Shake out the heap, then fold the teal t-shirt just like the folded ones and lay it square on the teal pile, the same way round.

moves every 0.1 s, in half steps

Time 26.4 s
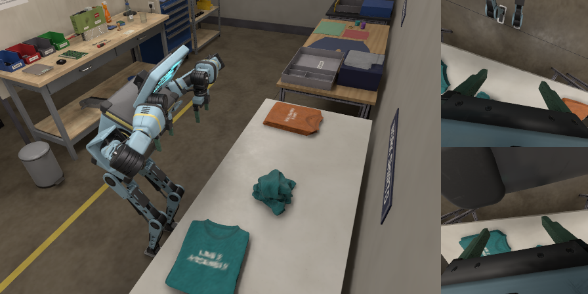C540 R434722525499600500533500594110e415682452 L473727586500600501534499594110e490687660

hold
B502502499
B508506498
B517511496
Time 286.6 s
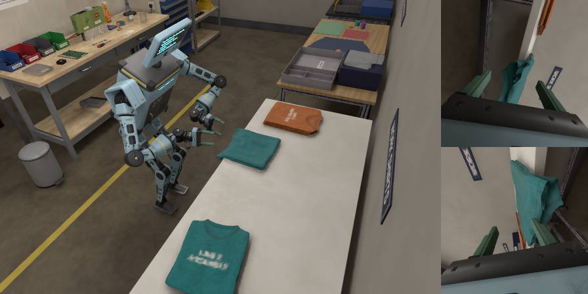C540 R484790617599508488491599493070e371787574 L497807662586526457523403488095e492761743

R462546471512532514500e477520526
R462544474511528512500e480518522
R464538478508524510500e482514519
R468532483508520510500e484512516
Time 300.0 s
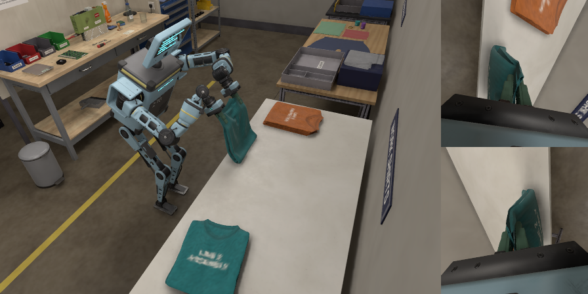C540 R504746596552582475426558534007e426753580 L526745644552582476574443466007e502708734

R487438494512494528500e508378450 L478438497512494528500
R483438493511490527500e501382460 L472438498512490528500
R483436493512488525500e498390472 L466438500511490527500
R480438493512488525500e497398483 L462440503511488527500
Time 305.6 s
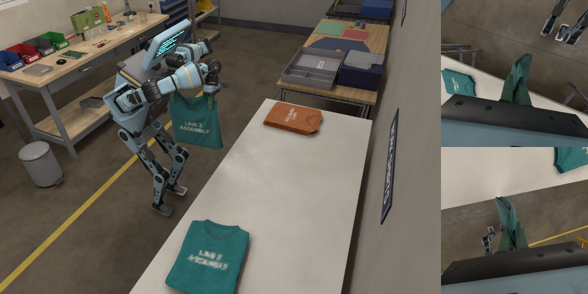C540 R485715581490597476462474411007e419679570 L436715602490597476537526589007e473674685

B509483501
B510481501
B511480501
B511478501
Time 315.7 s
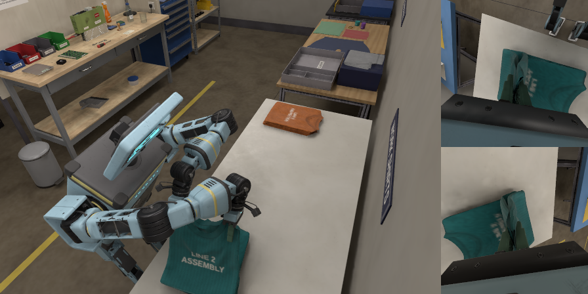C540 R505749412485589457470455416007e449691391 L455749429485589457530546584007e503690518

R507522522493500503500 L507522522
R507522525493500503500 L507524522496500502500
R508522520494500501500 L506520519494500501500
R506518516e507506525 L506518516494500501500
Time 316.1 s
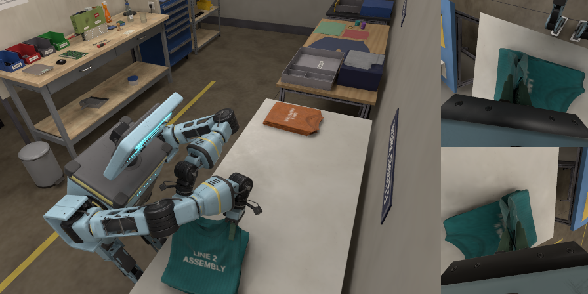C540 R507754416484587454471451418007e452695398 L456754434484587454529549582007e505694525

R502512511497498500500 L504514512
R501506506 L503506507
R500504503499500502500 L500502503
hold
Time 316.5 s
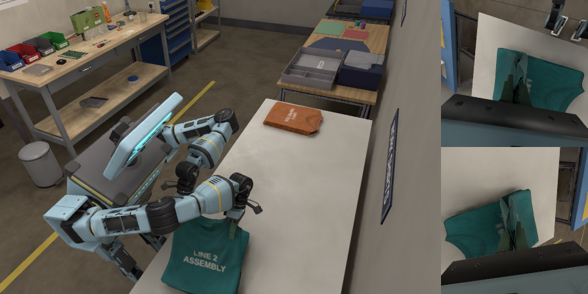C540 R507755418483587453471450418007e453695401 L457755435484587453529550582007e505696527

hold
R500500500
hold
L500500500499500502500
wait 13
R498500499 L500500497
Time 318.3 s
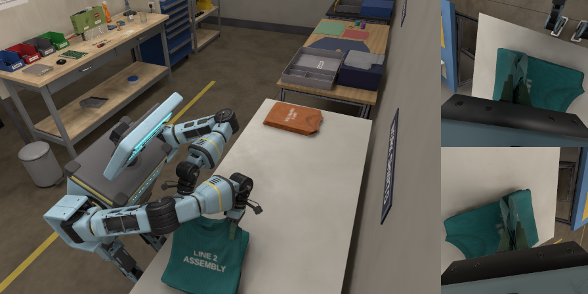C540 R507755418483587453471450418007e453696401 L457755435483587453529550582007e505696527

R498500496 L498500496 B500501500
R497500493 L496500495 B500503500
R497500493 L497498493 B500504500
R496498492 L496498492 B500505500
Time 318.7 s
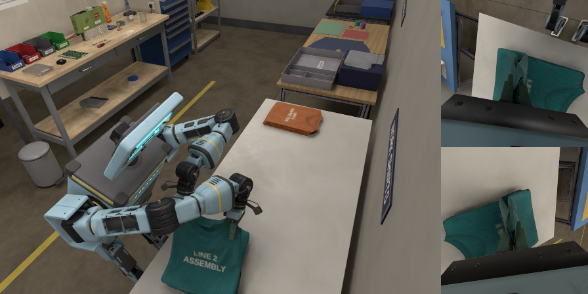C540 R507755417483587453471450418007e453695400 L457755435483587453529550582007e506696527

R495498489 L494500488 B500507500
R493500485 L493500485 B501508500
R493500485 L493500485 B501509500
R491500484 L493500483 B500509500
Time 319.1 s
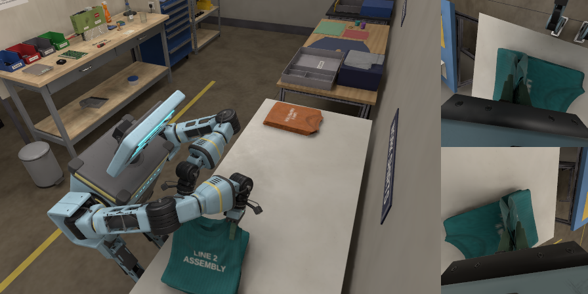C540 R507755417483587453471450418007e454694400 L457755435483587453529550582007e507696526

R491500482 L491500482 B500510500
R488500479 L488498479 B501512500
R489500478 L489498478 B501513500
R490500476 L489500478e494490474 B500513500
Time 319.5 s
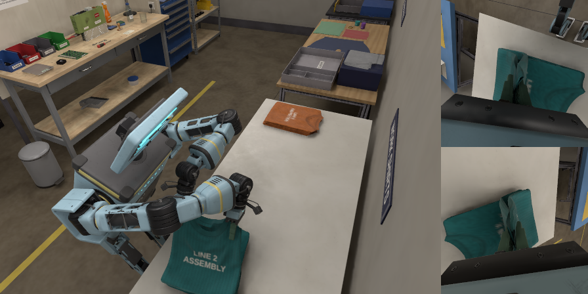C540 R507755417483587453471450418007e454693399 L457755435483587453529550582007e508695525

R488498475 L486500475 B500514500
R484498474 L484498474 B501515500
R485500473e487488476 L487500474 B501515500
R488500472 L489500473 B501516500
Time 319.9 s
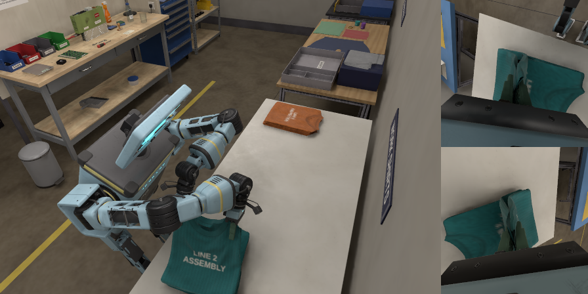C540 R507755417483587453471450418007e455691399 L457755435483587453529550582007e510694524

R486500471 L486500471 B501516501
R485500473 L485498470 B501516501
R485500470 L485500470 B500516500
R486498468 L485500470 B500517500
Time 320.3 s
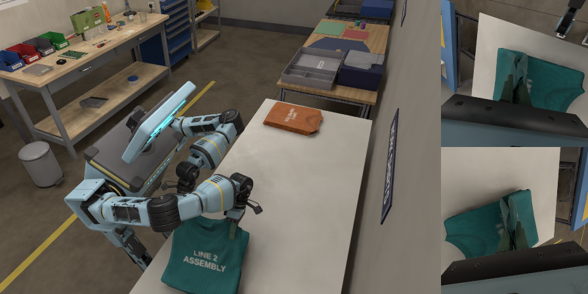C540 R507755418483587453471450418007e455690399 L457755435483587453529550582007e511694523

R485498470 L483498471 B501517500
R485500473 L485498473 B501517500
R486500471e483490479 L487500469e486496471 B501516500
R486500471 L485500470e485496470 B501516500
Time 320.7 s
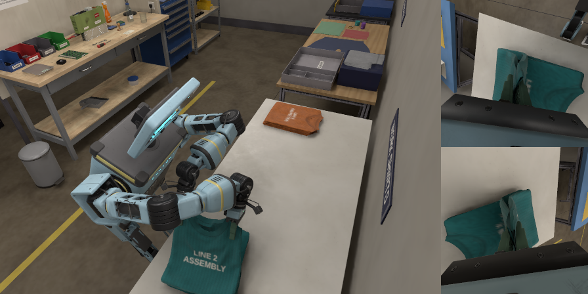C540 R507755418483587453471450418007e455689400 L457755435483587453529550582007e511694522

R485498473 L483498471e485496473 B501516500
R485500473 L487498474 B501515500
R488498475 L488498475 B500514500
R489500473 L487500474 B500514500
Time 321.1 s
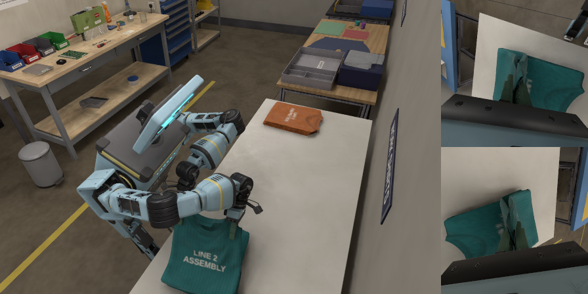C540 R507755418483587453471450418007e454688401 L457755435484587453529550582007e511694522

R487500476 L487500476 B501514500
R489500478 L488500479 B501513500
R490500479 L490500479 B501512500
R489500480 L491500482 B500510500
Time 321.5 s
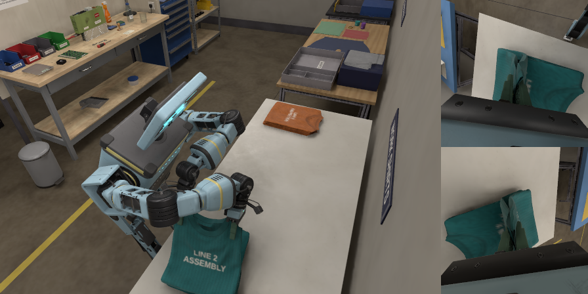C540 R507755418483587453472450418007e454688402 L457755435484587453529550582007e511695523

R490500483 L490500483 B500509500
R491500484e489492492 L491500484 B500509500
R495500487 L493498485 B501508500
R495498489 L495498489 B501506500
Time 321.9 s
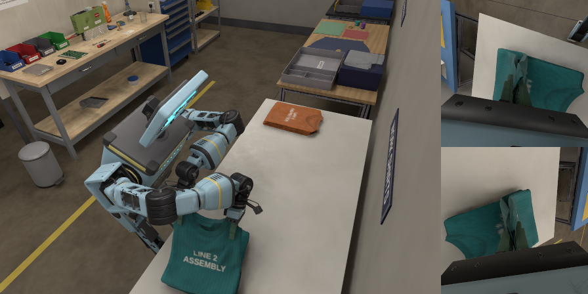C540 R507755418483587453471450418007e453688404 L457755435484587453529550582007e511695523

R495500489 L497500491 B500505500
R495500489 L496500492 B500504500
R498500496498500499500 L496500495 B500503500
R500500500
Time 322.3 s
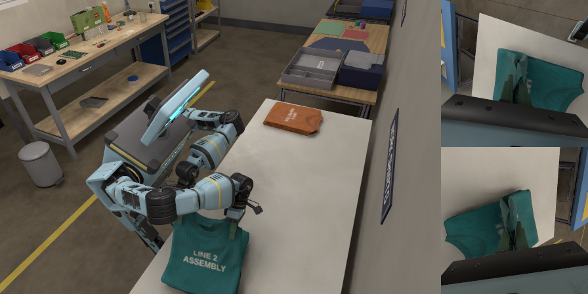C540 R507755418483587453471450418007e453688404 L457755435484587453529550582007e511696523

R500500500
hold
hold
hold
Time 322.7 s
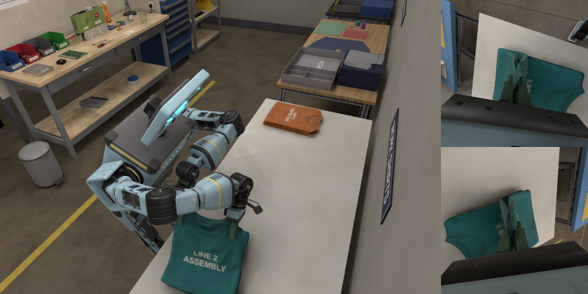C540 R507755418483587453471450418007e453688404 L457755435484587453529550582007e511696523

hold
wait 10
R500502503 L500502503
R501506506497500500500 L501506506497500500500
R504510512496500502500 L505510511496500502500
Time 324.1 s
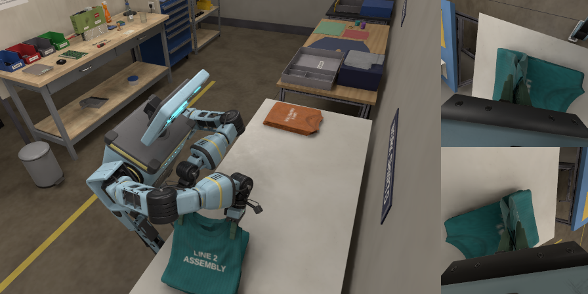C540 R507756419483586452471449419007e453688405 L457756436483586452529551581007e511696524

R506514516493500503500 L506514516493500503500
R506520519493500503500 L507518522493500503500
R507522522492500504500 L506522523492500504500
R508522523491500503500 L508524523491498503500
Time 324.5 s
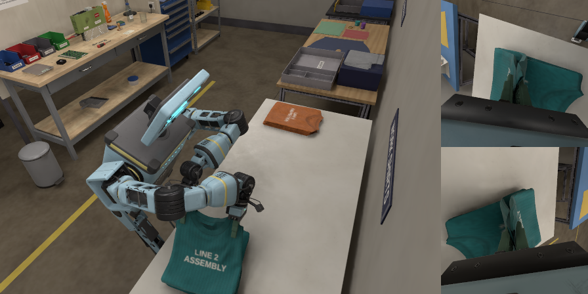C540 R509760423481583447472444422007e458690409 L458761441481583447528556578007e515698528

R508524523491500503500 L508524523491500503500
R506526523492500504500 L507524522492500504500
R507524522493500503500 L508524520492500504500
R508524520491500503500 L508524520491500503500
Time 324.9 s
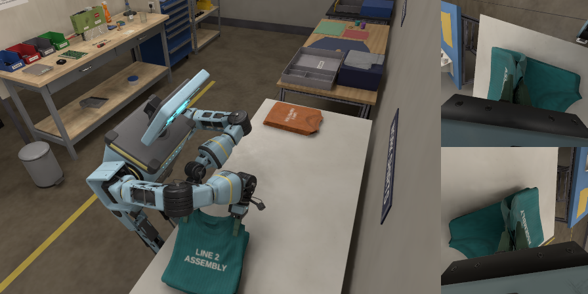C540 R511766428479579443473439425007e464694415 L460766446479579442527561574007e520703534

R505524521489500505500 L507524522491500503500e518522527
R507524522489498505500 L507524522491498503500
R507526522489498502500 L508526520489498505500
R505528521489500502500 L506526519488500504500
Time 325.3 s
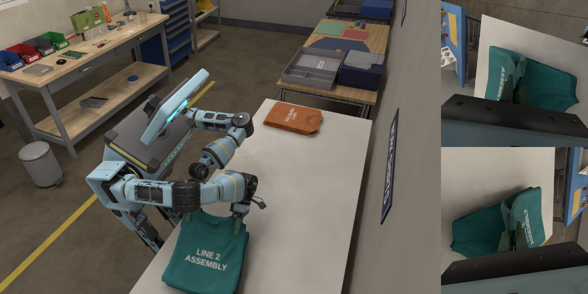C540 R512771432478574437475433430007e469698422 L461771450478574437524567570007e524710540

R506524519489500505500 L509524518489500502500
R506524519489500505500 L509526518489500505500
R506526519489500505500e519520540 L507526517489500505500
R506528516489500505500 L506526519488500504500e510548534
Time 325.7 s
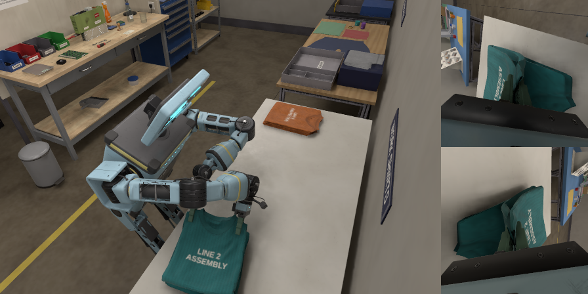C540 R513777437475568431478426436007e474703430 L463777455475568431522574564007e527721547

R505528518488500504500 L507528517488500504500e508550537
R506526516488500504500 L507528515488500504500
R504528515488500504500 L506530516489498505500
R504528515488500504500 L506528516488498504500
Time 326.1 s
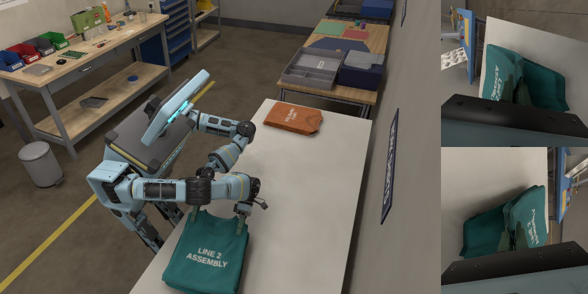C540 R514783440474560425480420443007e477710438 L464783458474560425520580557007e528733556

R504528515489500505500 L505528513488500504500
R504526512489500505500 L506526512491500503500
R503524509491500503500 L505522511491500503500
R503516507493500503500 L503516507493500503500
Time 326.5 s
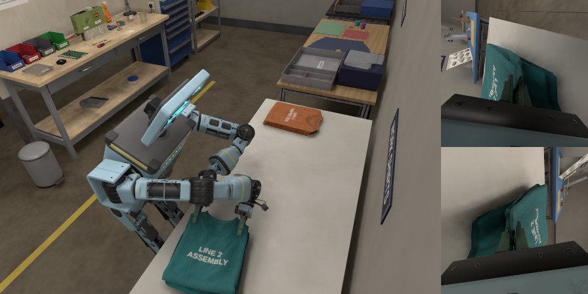C540 R515789443472554421482416449007e479717445 L465789461472554421518584551007e527744564

R502508504 L502510504496500502500
R500504503
hold
hold
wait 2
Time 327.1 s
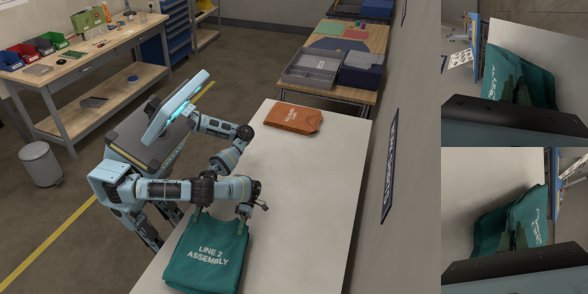C540 R515789443472554420482416450007e479719447 L465789461472553420518585550007e527746566

hold
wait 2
R500498500497500500505 L500498500500500500505
R500496500497500500513 L502496501500500500512
R500496500 L502496501
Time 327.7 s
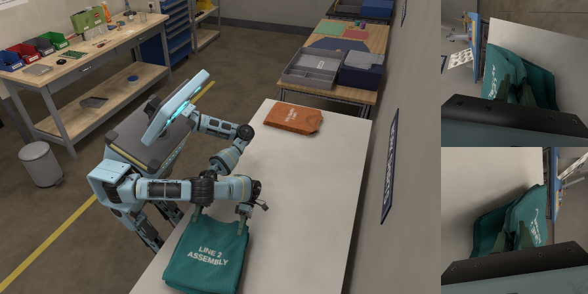C540 R515789443472553420482415451020e479719447 L465789461472553420518585550019e527745566

R500496500500498500510 L500496500498500499510
R500496500 L500496500
R501496498500500500509 L500496500500500500510
R501496498 L500496500
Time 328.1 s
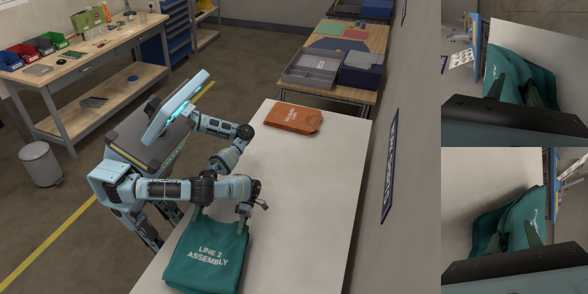C540 R515788443472553420483415450039e479718447 L465788461472553420518585550039e527745566

R500496500 L500496500
hold
hold
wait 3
R502500504 L502500504501500498500
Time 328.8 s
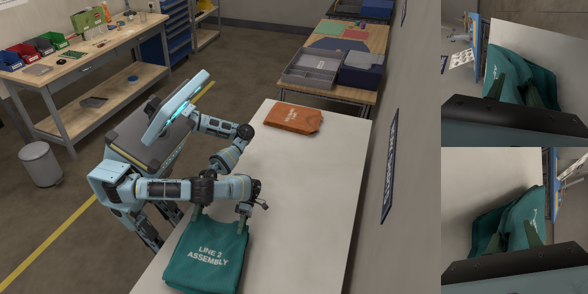C540 R515788443472553420483415450039e479718447 L465788461472553420518585550039e527745566

R503500507503500500500 L504500508
R504500515504500498500 L504500515504500498500e505482506
R507502522507500497500 L507502522507498497500e507474507
R508502530508500499500 L508502527508500499500e507474515
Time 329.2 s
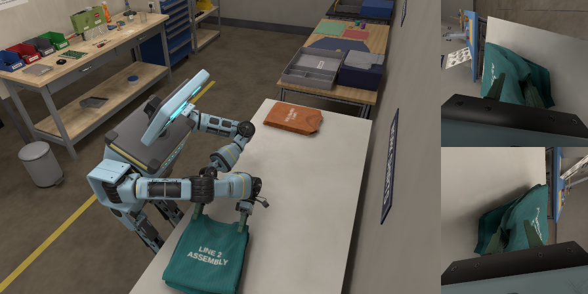C540 R516788446473555421482417448039e479718448 L466788464473556421519583552039e528741567

R510500531508500499500e500516507 L510502531508500499500e507474517
R512500532509500497500e500522503 L512502532509500497500e507470517
R510502531509502497500e500514507 L509500533511500495500
R510500534511500495500e501512508 L510500534511500495500
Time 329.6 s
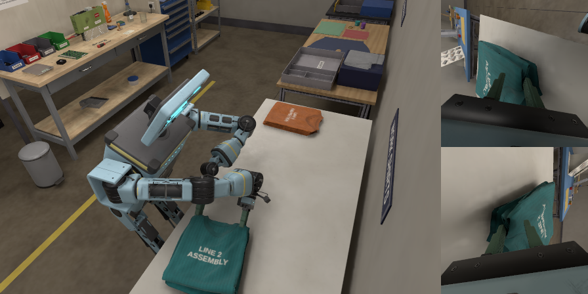C540 R519788454473562426479422441039e479721450 L469788472475562426521578559039e529735571

R511502537511500495500e500516507 L510502534512500496500
R512500532511500495500e501518506 L509500533512500496500
R511498530509500497500e500518507 L510500531511500498500
R509494528511500495500e499512502 L509494528511500495500
